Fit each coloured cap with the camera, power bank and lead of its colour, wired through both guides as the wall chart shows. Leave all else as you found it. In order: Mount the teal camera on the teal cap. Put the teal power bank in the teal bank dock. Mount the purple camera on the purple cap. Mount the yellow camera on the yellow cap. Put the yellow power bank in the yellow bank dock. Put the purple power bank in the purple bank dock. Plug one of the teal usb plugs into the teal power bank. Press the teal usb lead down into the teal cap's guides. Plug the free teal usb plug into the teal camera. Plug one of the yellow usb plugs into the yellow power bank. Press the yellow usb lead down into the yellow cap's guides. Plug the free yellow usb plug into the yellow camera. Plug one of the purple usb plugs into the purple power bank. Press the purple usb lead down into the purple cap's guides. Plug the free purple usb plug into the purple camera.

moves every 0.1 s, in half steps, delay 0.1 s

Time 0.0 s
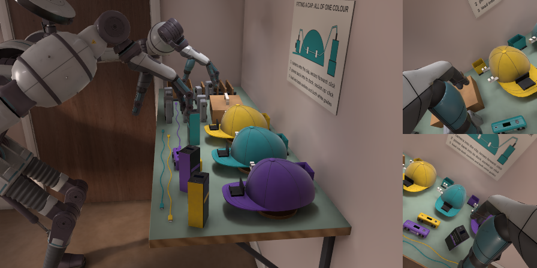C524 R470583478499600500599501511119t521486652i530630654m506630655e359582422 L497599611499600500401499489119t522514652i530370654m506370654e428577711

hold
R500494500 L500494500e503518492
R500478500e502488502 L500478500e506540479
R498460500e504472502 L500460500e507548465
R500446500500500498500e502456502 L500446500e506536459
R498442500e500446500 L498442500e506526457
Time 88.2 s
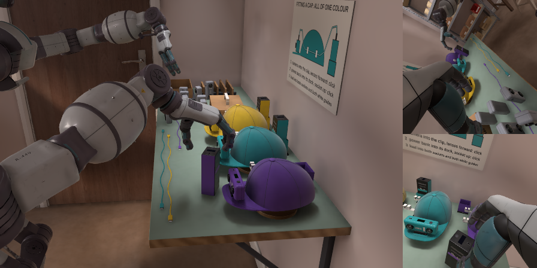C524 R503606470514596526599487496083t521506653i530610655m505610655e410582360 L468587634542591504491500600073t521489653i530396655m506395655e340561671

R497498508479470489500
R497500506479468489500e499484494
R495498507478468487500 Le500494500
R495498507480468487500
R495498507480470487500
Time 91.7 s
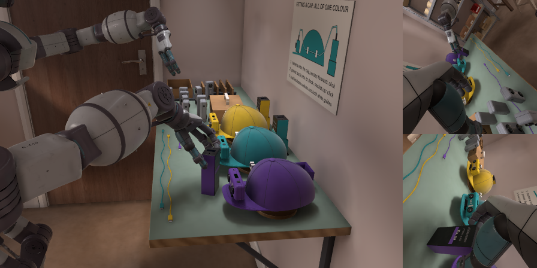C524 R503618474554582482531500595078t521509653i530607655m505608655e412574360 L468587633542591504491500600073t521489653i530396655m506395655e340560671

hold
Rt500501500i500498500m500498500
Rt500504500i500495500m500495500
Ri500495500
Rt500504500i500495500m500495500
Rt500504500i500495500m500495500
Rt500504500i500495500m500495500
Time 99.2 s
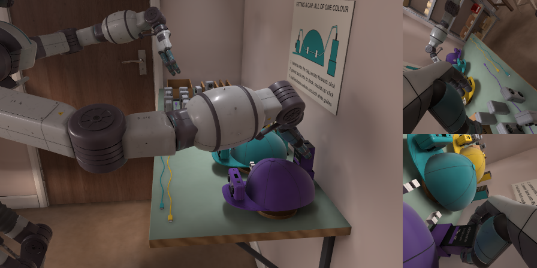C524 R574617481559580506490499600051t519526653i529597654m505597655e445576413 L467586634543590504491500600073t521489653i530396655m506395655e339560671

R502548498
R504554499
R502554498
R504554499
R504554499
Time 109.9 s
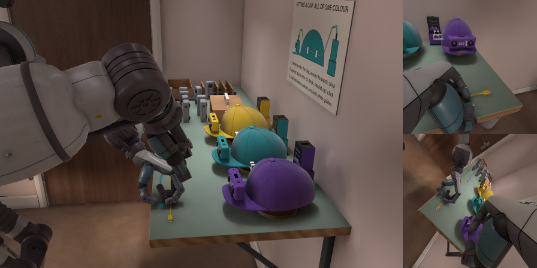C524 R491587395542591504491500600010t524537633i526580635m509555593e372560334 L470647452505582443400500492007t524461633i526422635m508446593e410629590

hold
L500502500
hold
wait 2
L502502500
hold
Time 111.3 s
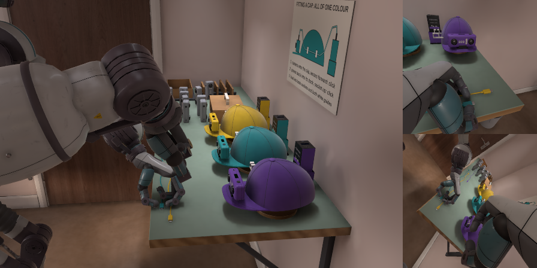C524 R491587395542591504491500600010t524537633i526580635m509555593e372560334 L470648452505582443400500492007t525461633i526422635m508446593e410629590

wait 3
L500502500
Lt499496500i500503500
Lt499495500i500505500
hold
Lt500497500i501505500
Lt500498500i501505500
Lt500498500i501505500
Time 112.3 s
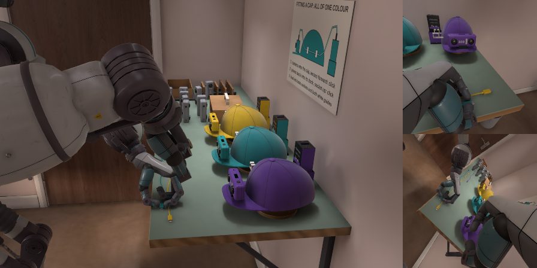C524 R491587395542591504491500600010t524537633i526580635m509555593e372560334 L470648452505582443400500492000t524456633i527428635m508446593e410629590

L500502500t500501500i500501500
Lt500497499i500504498m500500499
Lt500496498i501505497m500500496
Li501504498
Li501505498m500500496
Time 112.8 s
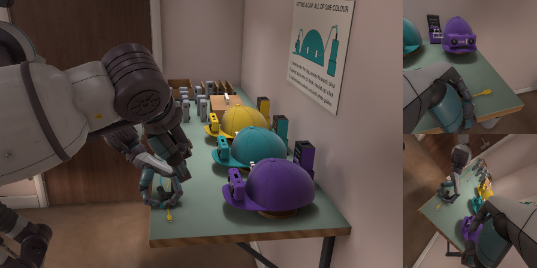C524 R491587395542591504491500600010t524537633i526580635m509555593e372560334 L470648452505582443400500492000t525456633i527430636m508446590e410629590

Lt500495498m500500497
L500502500i501506497m500500497
hold
L500500500t500494497i501507496m500500497
L500498500
L500492500t500492497i501508496m500500497
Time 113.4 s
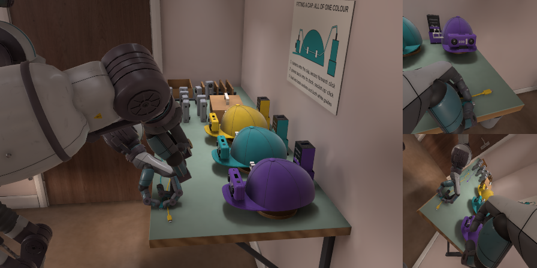C524 R491587395542591504491500600010t524537633i526580635m509555593e372560334 L470648452505582443400500492000t524456633i527430636m509446584e410629590

R497502506500502500500 L500484500t501492497m500499497
R483514540505510505500 L500474500t501495498i501506497m500500497
R467526578511518512500 L500464500m500499497
R456534603514524514500 L501450506500502500500m500499497e517474506
R455536607514526514500 L504440515500504500500e520464515
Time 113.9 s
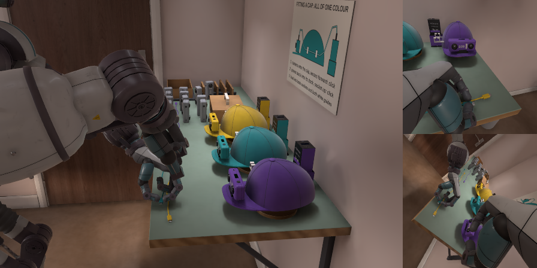C524 R486591407537593505502494600010t524537633i526580635m509555593e370560333 L470641452505582443400500492000t524456633i527430636m509444580e412626590

R454536605514526514500 L512430532500506500500e518456533
R455538607514524516500 L516426547500510500500e514452546
R456536605516524514500 L520418563500514500500e510442564
R455538607516524514500 L523416572500516500500e505438569
R456536605516524514500 L524416576500516502500e500434573
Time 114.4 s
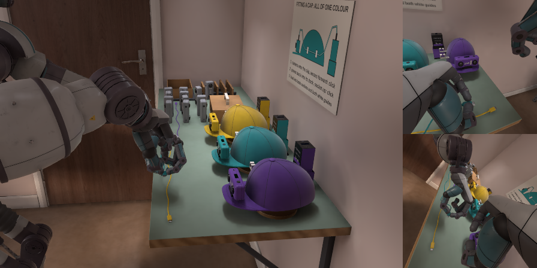C524 R474600434527596508525485596010t524537633i526580635m509555593e370562333 L474622464500582443400501501000t524456633i527430636m509444579e416613601

R454536605514524514500 L524416576500516502500e499432568
R454536603514524514500 L524416576500516500500
R456536603514524514500 L526416576500516500500t501493497i501507496
R456538603516526516500 L524416576500516500500t501494498i501506497
R456536605516526514500e545526522 L526416576500516502500
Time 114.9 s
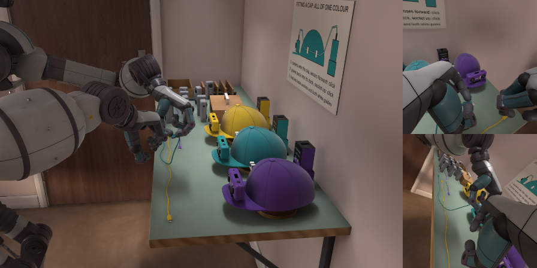C524 R462610463516597516550478584010t524537633i526580635m509555593e378567337 L480599485492582443401501516000t524456633i527430636m509444579e414598617

R458534605514526514500e555528528 L524416576500516502500t501495498
R464530606514524514500 L524416574500516500500t501494497i501507496
R469528609514524516500 L523422570500516500500t501495498i501506497
R475524610514526514500 L522430563500514500500
R481522612514526514500 L518446549500510502500e495466520
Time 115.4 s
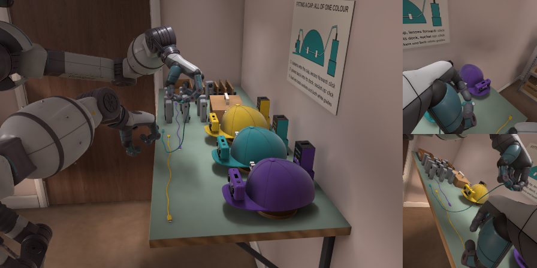C524 R454617487509597524567477570010t524537633i526580635m509555593e395578347 L485581501485582445404500527000t524456633i527430636m509444579e412586626

R487518615514526514500 L511462536500506502500
R488516617514526514500e588570597 L506482517500504500500
R490516618514526514500 L501494506
R489518616514526514500 L500500500
R489518616512526514500
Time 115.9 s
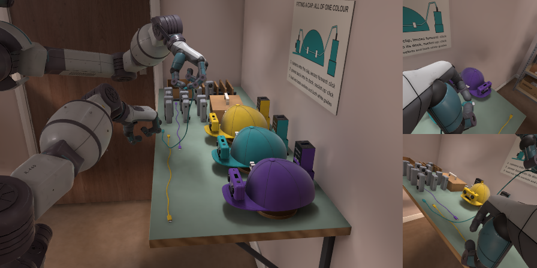C524 R451621517503594534584479550010t524537633i526580635m509555593e416597371 L487576506482582445405500531000t524456633i527430636m509444579e411583628

R489516616512526514500e560572625
R490516618512526514500e551566630
R491518616514526514500e539564630
R491520616514524514500e529566633
R497526615512524514500e519564632
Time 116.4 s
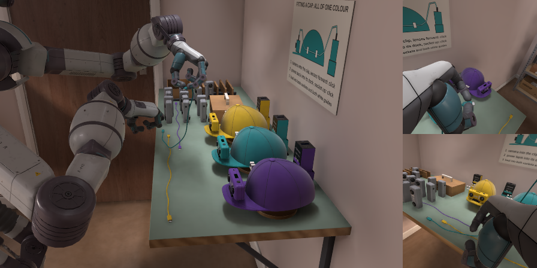C524 R449625546500589545595486529010t524537633i526580635m509555593e428614403 L487576506483582445405500531000t524456633i527430636m509444579e411583628

R503530613512526514500e511558633
R507532614512526514500e501554627
R509536610512526514500e494550620
R511532598513522512500e488542605
R511530582511520510500e486534587
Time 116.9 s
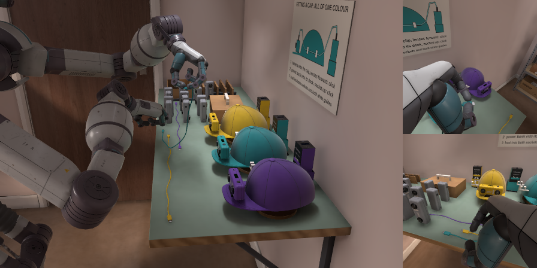C524 R450633575499584554600496507010t524537633i526580635m509555593e428626434 L487576506483582445405500531000t524456633i527430636m509444579e411583628

R510522560507514507500
R507516539505510505500
R504510519
hold
R502500500
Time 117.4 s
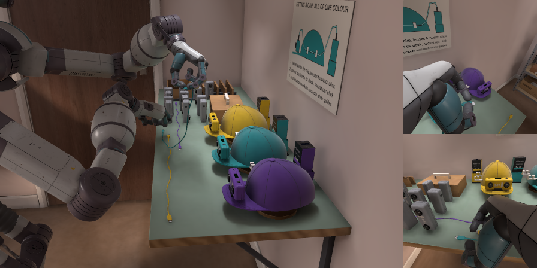C524 R452636584500582558600500499010t524537633i526580635m509555593e426630444 L487576506483582445405500531000t524456633i527430636m509444579e411583628

hold
hold
R510516517500496500500t500501500i500499500
R519532537498490500500t500505498i500495498m500500498
R524542544498488500500t500501499i500499499m500499500e502496518
R521538539500490500500t500505498i500495498m500500498e502496514
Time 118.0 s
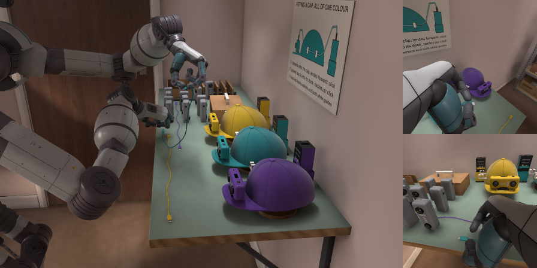C524 R455641590497582557600500504006t524539632i527577634m509554592e426630447 L487576505483582445405500531000t524456633i527430636m509444579e411583628

R515534524500494500500t500499501i500501501m500500501
R508530513500496500500
R503522506
R502516502
hold
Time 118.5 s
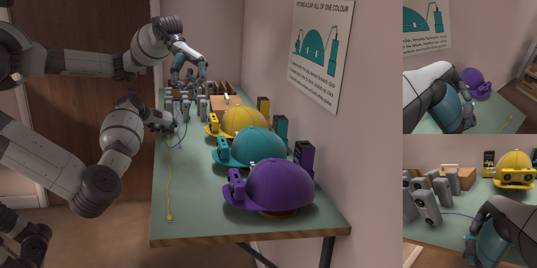C524 R457648593495582557600500508007t524539633i527577635m509554593e425631448 L487576505483582445405500531000t524456633i527430636m509444579e411583628

hold
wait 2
R500502500
hold
R502504502
hold
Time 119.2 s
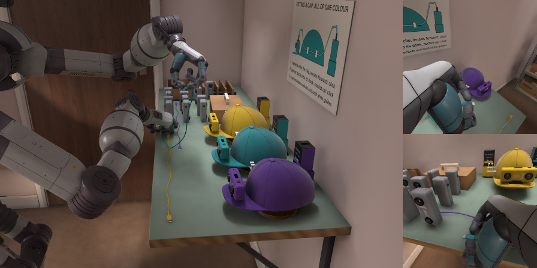C524 R457648593496582557600500508007t524539633i527577635m509554593e425631448 L487576506483582445405500531000t524456633i527430636m509444579e411583628

R500500500
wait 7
R500502500t500501500
Rt499504500i500497500
Rt499505500i500495500
R500502500
Rt500503500i501495500
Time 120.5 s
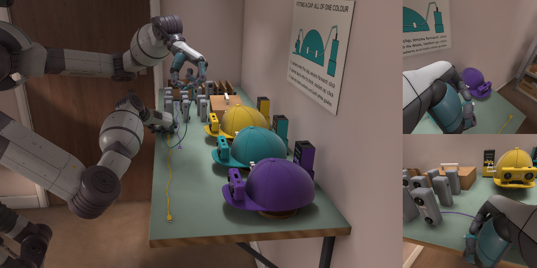C524 R457648593496582557600500508001t524543633i527573635m509554593e425631448 L487576506483582445405500531000t524456633i527430636m509444579e411583628

Rt500502500i501495500
Rt500503500
Rt500499500i500500499
Rt500502498i500497498m500500498
Rt500503498m500500496
Rt500504498i501495498
Rt500505498m500500496
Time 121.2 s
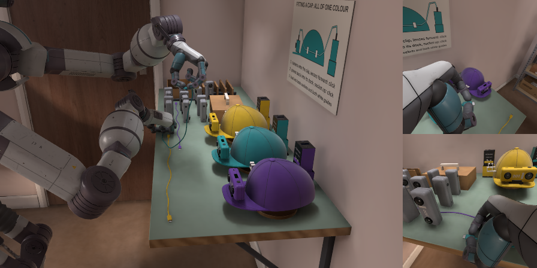C524 R457648593496582557600500508000t525544633i527571635m509555590e425631448 L487576506483582445405500531000t524456633i527430636m509444579e411583628

Rt500506498i501494498m500500496
Rm500500496
Rt500507497i501494497m500500496
R500500500i501493497m500500497
R500496500t501508496i502492496m500500497
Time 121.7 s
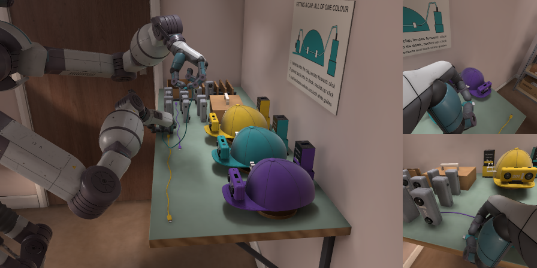C524 R457648593496582557600500508000t524544633i527570635m509555584e425631448 L487576505483582445405500531000t524456633i527430636m509444579e411583628

R500488500500498500500t501509496 L502500498
R498480500500496500500t501508497i501492496m500501498 L506500497502502498500
R497468496500492498500t501505498i500495497m500501497 L519500492505504495500
R495460491500488498500 L532500488508506489500
R494446487500482498500e527464477 L551500481512510483500
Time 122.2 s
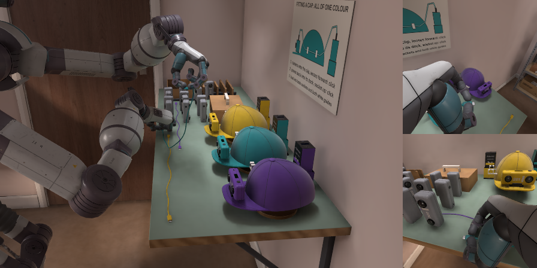C524 R456644593494582556599499511000t524544633i527570636m509556580e427629447 L489576505484583447405502532000t524456633i527430636m509444579e414582626

R490440483498474500500m500500499e532454470 L564500476517514480500t501494497
R487434476498470498500t501506497i501494497e535448462 L576498476519516476500t501493497i501507496
R485434474498466498500t501507497i501493497 L582500479520516472500t502492496i502508495
R486438470496466497500t501508496i501492496 L585502485522516471500t502491496i502509495
R488440468496464497500t502509496i502491495 L584502493522518471500t502490495i502510494
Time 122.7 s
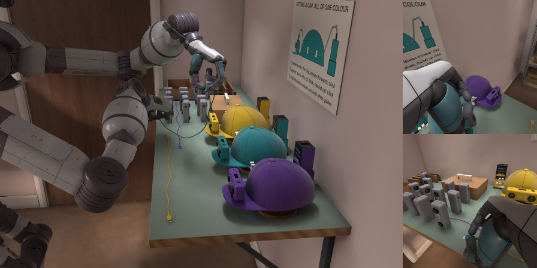C524 R453629588483583553594498534000t524544633i527570636m509556579e435617438 L507576500494592462412514546000t524456633i527430636m509444579e423577614

R489446464498464498500t502510495i502490494 L583502501522518471500t502489495i502511494e525474465
R489450462498464498500t502511495i502489494 L580506505522518471500
R489456460498464498500 L575506510522516471500
R489460458496464499500 L573510516522518471500
R492466457496466499500e512454455 L572510522522518471500
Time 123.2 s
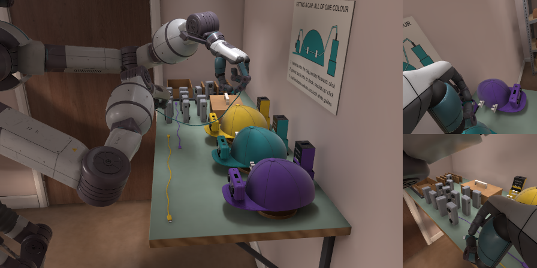C524 R449616578471585544580496560000t524544633i527570636m509556579e439606427 L528578501513597479425523562000t524456633i528430636m509444579e429572605

R494468457498466498500e510456457 L569510525522518471500
R494472453498464498500 L565512529520516470500
R494474451498464500500 L560518532520518470500
R499480449496466499500 L556518536522518471500
R499484449496466497500 L554520537522518471500
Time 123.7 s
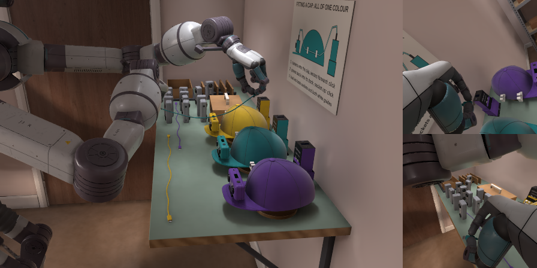C524 R447609566462587532559496581000t524544633i527570636m509556579e441597417 L545581509534594493443527578000t524456633i528430636m509444579e431572602

R501486450498464498500 L551520541522518471500e497504504
R501488448498464498500 L548524545522518473500e497504506
R503492446496464499500 L544524548522518473500e492508511
R505494446496466497500 L540528548522518471500e492516511
R507498446496466497500 L536530549522518471500e488520517
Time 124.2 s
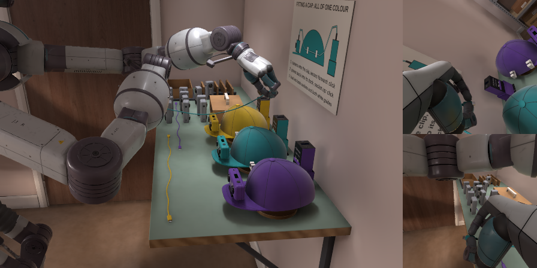C524 R447606552457588518532497595000t524544633i527570636m509556579e440594412 L558586520556583502463522590000t524456633i528430636m509444579e430574603

R507498444496466497500 L534532551522516473500t501491495i501510494
R510500443496464499500 L529534554522516473500t501490495i501511494
R511502445496464499500 L525536554520518472500t501492497i501509496
R513504451496468499500 L522538549520516474500t501494498i501506497m500500499
R514504457496474497500 L519542541517514478500
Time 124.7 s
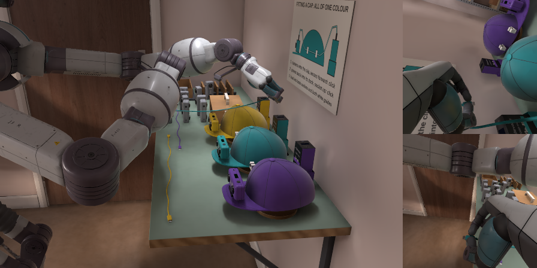C524 R449606538456589503503498600000t524544633i527570636m509556579e439594410 L567594533575566506482512598000t524456634i527430636m509444579e426580607

R512504467496480497500e504488499 L516538530512510483500i501507496
R513502476498486500500t503510496i502491495 L513540520508508489500
R512500489498492500500t502506497i501494496 L513534508505504493500
R511500495498496500500t502505498i501495497 L512530502
L508520499
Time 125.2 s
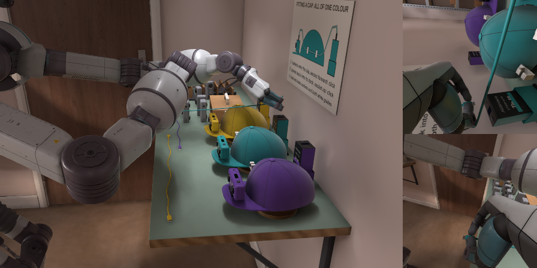C524 R452606532457590496490499600000t524544633i527570636m509556579e440592410 L571603538582557505490505599000t524456634i527430636m509444578e425586607

R504502501 L506512499
L502508498
R500500500
hold
hold
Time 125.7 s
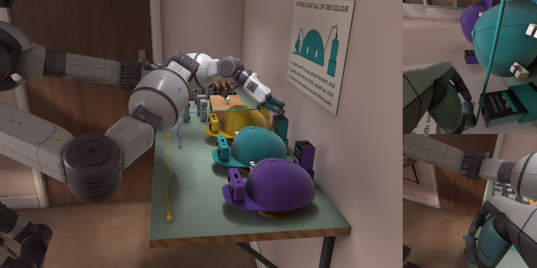C524 R452606532457590495490500599000t524544633i527570636m509556579e440592410 L572606538582557506489505599000t524456634i527430636m509444578e425587606

hold
L500500500500502500500
L502506500500504502500
L502514500497504504500
L502518500497504504500i501506497e503500494
L502518500
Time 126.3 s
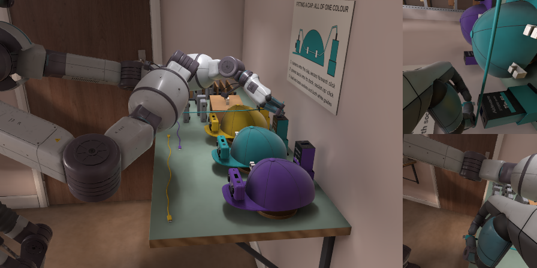C524 R452606531457590495490500599000t524544633i527570636m509556579e440592410 L572608538581558503492506599000t524456634i527430636m509444578e426588605

L502514502m500500501
L498514500
L500508500
hold
hold
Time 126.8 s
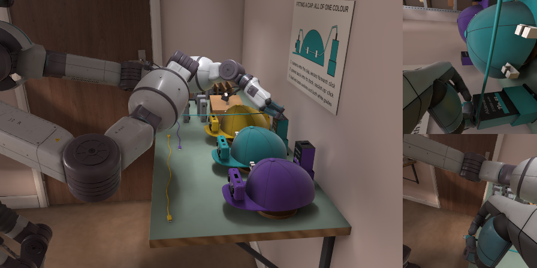C524 R452606532457590495490500599000t525544633i527570636m509556579e440592410 L572610538581558503492506599000t524456634i527430637m509444579e425588605

hold
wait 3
L500500500500500502500t501495498
Lt501497498i501503497m500501503
L500500500499500504500t501500499i500498498m500500507
L500498500499502504500t500503500i499495499m500503511
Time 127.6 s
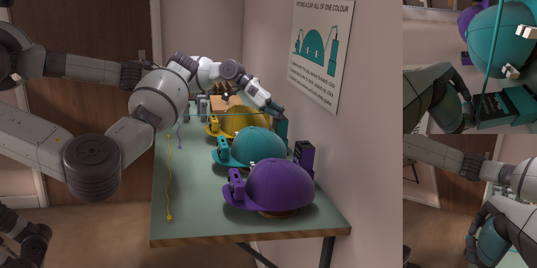C524 R452606532457590495490500599000t525544633i527570636m509556579e440592410 L572610538581559503492506599000t524456634i527430636m509445580e426588604

L504484501492506501500t500503500i499495500m500502510
L508472503484510496500m500501505
L511474506478512497500m500500503
L516484504480512499500m500499502
L514494500486508500500
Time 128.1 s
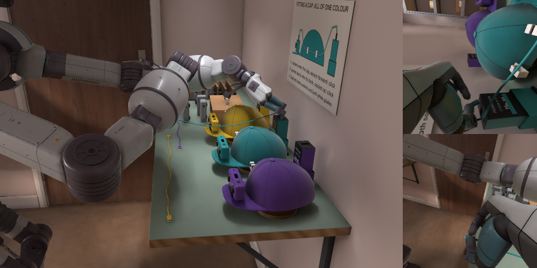C524 R452606532457590495490500599000t525544634i527570636m509556579e440592410 L574606538580559491499517599003t524459633i526425636m509447591e427590601

hold
hold
Lt500498500i500502500
Lt500495500i501505500
Lt500495500i501505500
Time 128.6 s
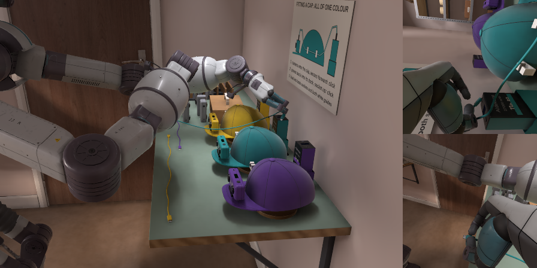C524 R452606532457590495490500599000t525544634i527570636m509556579e440592410 L575605538580558486501521598002t524458633i527425636m509446593e427590599

Lt500496500i501506500
L500500500t500497500i501505500
Lt500497500i501505500
L500500500500498500500t500496500i501505499
L500504500500486500500t500496500i500505499
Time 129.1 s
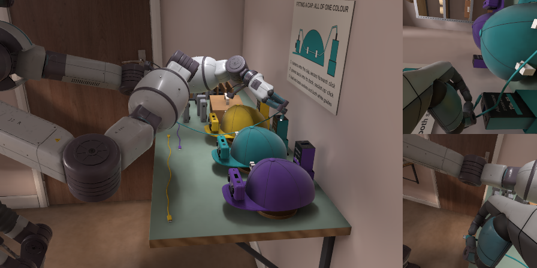C524 R452606532457590496490500599000t525544634i527570636m509556579e440592410 L575605538580558487501521598000t524452633i528434636m509446593e427590599

L502508500502474500500t500496500
L500508500502468500500t500495500i500504499
L498502500500466500500t500494499e489478535
L498502500498466500500t500497499i500500499
L498500500498470498500
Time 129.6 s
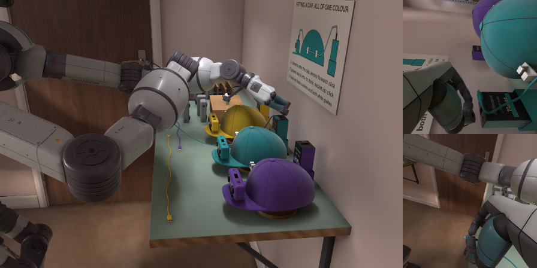C524 R452606532457590496490500599000t525544634i527570636m509556579e440592410 L575607539581559506478520595000t523450635i527435637m509446593e425587606

L500506498500480498500t501499498
L500508500t501499498m500500499
L502510502500498500500t501498498i501502498m500500498
L500510502i501503498m500500497
L500508502m500500496
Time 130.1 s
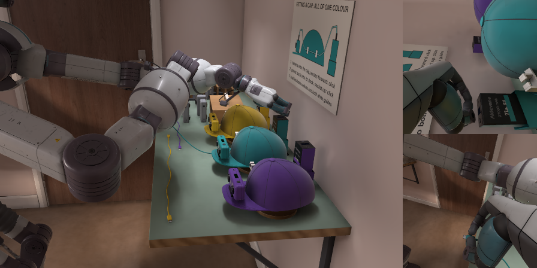C524 R452606531457590496490500599000t525544634i527570636m509556579e440592410 L575608539580558515467521592000t524450634i528434636m509446592e424588606

Lm500500496
Li500502499m500500496
hold
hold
hold
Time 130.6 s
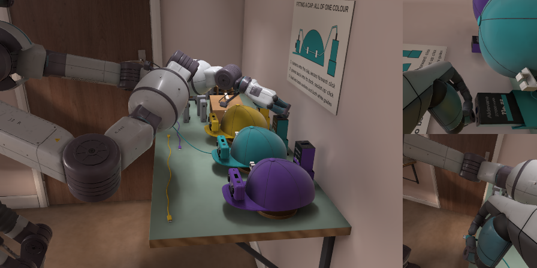C524 R452606531457590496490500599000t525544634i527570636m509556579e440592410 L575609539580558515467521592000t524450633i528434636m509446586e424589606

hold
Li501501499
hold
Lt500498498
Lt500499499
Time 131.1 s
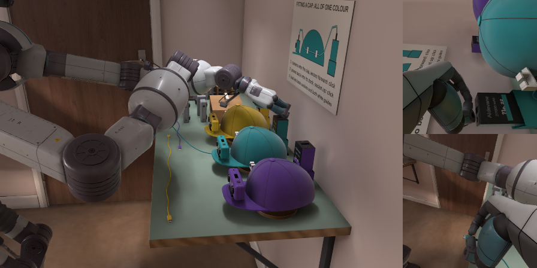C524 R452606532457590496490500599000t525544634i527570636m509556579e440592410 L575609539580558515467521592000t524450633i528433635m509446586e424589606

Lt500499499
R492496501 L496496501
R465484505499504504500 L479482503498500502500
R440474510501508506500 L462470509496498503500e481492538
R430470511501510508500 L449464519493494507500t500504500i499496500m500500502
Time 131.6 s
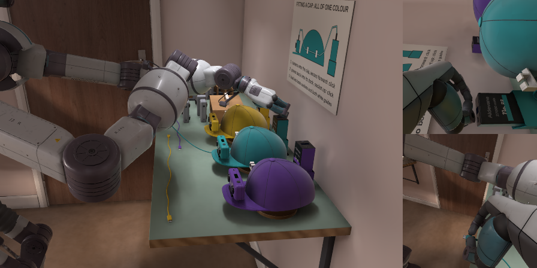C524 R448604532455589496491500600000t525544634i527570636m509556579e440592409 L573607540580559515467521592000t524450633i529433635m509446586e423588610

R434470509501510508500t501507497i501494497 L444468527488492513500t500511501i499489501m500500505
R436472510499510508500t501508496i501493496 L440478538481490518500t500514500i498486500m500500507
R438470510499510508500t502509496i502492496e500490488 L439486546477486521500
R442462510501510508500t502510495i502490495e501486490 L437490552474484525500
R450452509501510510500t502512494i502489494e503484494 L434490554474484527500
